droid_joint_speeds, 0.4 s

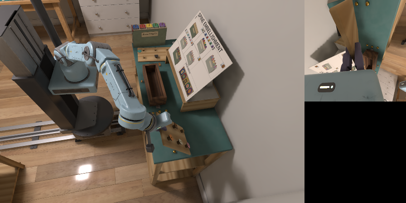R joints 43 55 -37 48 -88 -90 35, 550 -543 1017, 59 5 -81, -81 -8 -59, 7. Torso joints 457. Base. Camera 459 -832 1670, 8 55 -83, 99 -9 4

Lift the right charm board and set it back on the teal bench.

[0.01, 0.00, 0.00, -0.03, 0.00, -0.02, 0.03, 1.00, 0.000, 0.000, 0.000, 0.000]
